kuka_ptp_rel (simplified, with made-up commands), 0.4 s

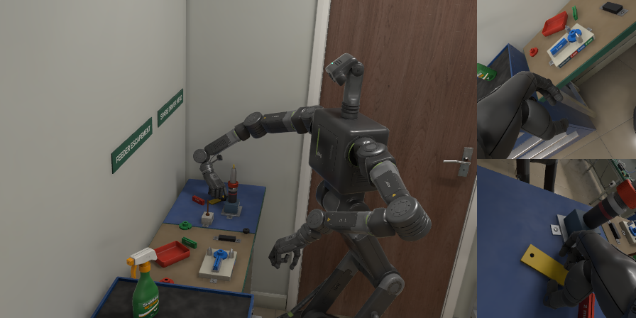R joints 58 58 -94 47 127 -83 -142, 347 -487 7, 0 0 -100, -46 89 0, 28, tips 16 17 107, 16 77 108, 6 43 74, -10 40 66, -21 39 60. L joints 70 77 -110 136 23 -40 57, 300 229 111, 0 0 -100, -87 50 0, 31, tips 15 -24 124, 24 -70 126, 7 -70 125, -10 -40 66, -22 -39 59. Torso joints 372. Base. Camera 899 1495 1059, -29 -88 -38, -96 29 5

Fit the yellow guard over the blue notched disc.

R: PTP_REL {A1 -0.14, A2 0.37, A3 0.08, A4 0.44, A5 -0.04, A6 0.13, A7 0.00}
L: GRIP(31.3)
